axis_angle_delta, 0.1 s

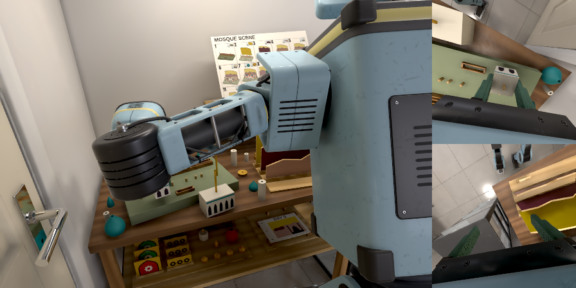R 341 -132 278, 0 0 -100, 0 100 0, 110. L 174 565 95, 0 0 -100, -43 90 0, 44. Base. Camera -487 414 513, 91 -3 -41, -6 -100 -5

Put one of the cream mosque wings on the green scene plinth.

right position: 0.0 0.0 0.0
left position: -0.1 -0.1 -1.7; rotation: 0.00 0.00 -1.00 2.5; gripper: 3.4
base: 0.0 0.0 0.0
